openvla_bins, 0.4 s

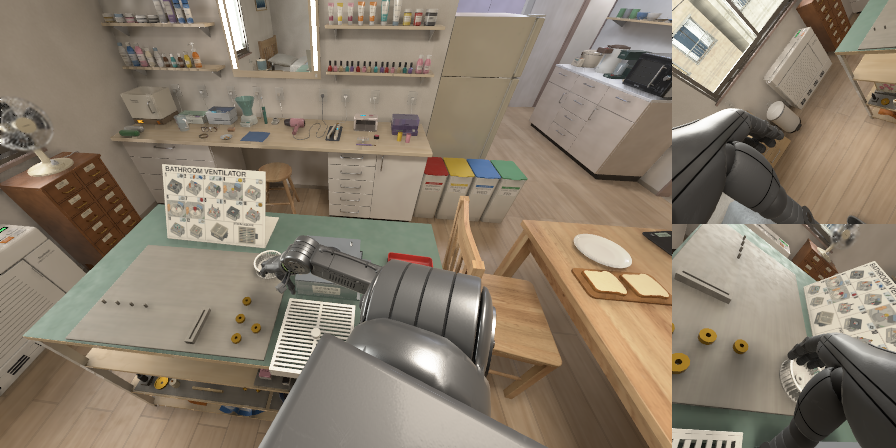R -167 172 739, -1 74 67, -84 -38 39, 81, tips 13 -15 100, 18 95 100, 4 97 100, -10 100 96, -24 97 79. L -487 448 4, 0 74 67, 89 31 -35, 81, tips 13 10 103, 18 -89 104, 3 -90 105, -11 -90 102, -24 -88 86. Base. Head -62 42. Camera 757, 0 -74 -67

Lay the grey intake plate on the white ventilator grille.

183 92 162 129 145 145 255 128 127 127 128 128 128 128 129 128 128 128 128 128 128 128 128 128 128 128 128 128 255 128 128 128 128 128 128 128 128 128 128 128 128 128 128 128 128 128 128 128 128
